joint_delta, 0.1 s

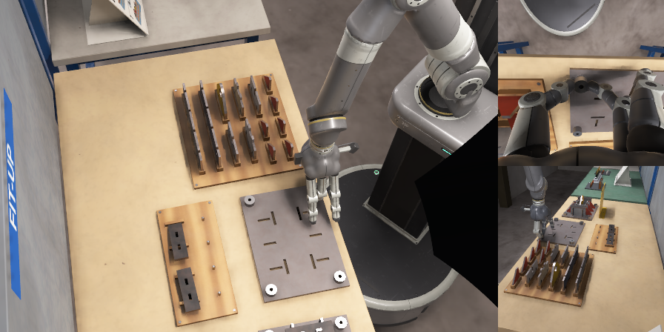R joints 33 27 5 141 3 13 -92, 361 -144 35, 4 5 -100, 60 80 6, 20, tips 0 -23 175, 30 105 172, 0 21 177, -30 97 176. Torso joints 837. Base. Camera 1134 242 1477, -41 -33 -85, -66 75 3

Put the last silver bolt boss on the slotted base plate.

R504509503501503487501485t500524489i500503498m500463482r500500500 B500500500
